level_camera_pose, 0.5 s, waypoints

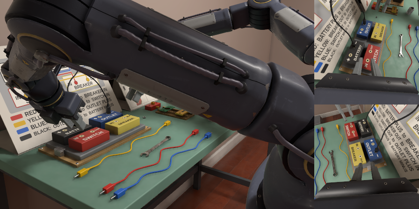R -75 276 939, -45 80 -39, -66 -1 75, 24. L -207 287 735, 22 76 61, 93 3 -38, 24. Base. Camera 374, 0 30 95, 100 0 0
R481569485455580461434499575024 L448572434522576561593503462024 B500500500

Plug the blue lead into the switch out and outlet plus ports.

R506566478476595478428498569024 L465572416500599513588506452024
